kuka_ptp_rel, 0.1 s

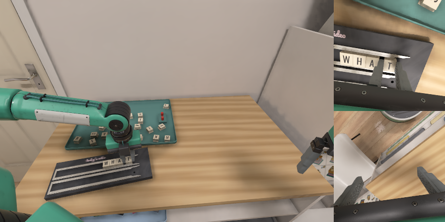R joints 107 52 -89 123 -73 97 -108, 454 -211 231, 0 0 -100, 0 100 0, 110. L joints 105 72 -118 132 83 -76 -83, 410 327 40, 1 0 -100, 61 -79 0, 23. Torso joints 591. Base. Head 25 38. Camera 133 37 556, 72 33 -61, 42 -91 0

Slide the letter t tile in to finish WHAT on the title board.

L: PTP_REL {A1 0.00, A2 0.01, A3 0.01, A4 -0.01, A5 0.05, A6 -0.02, A7 -0.03}
L: GRIP(37.7)
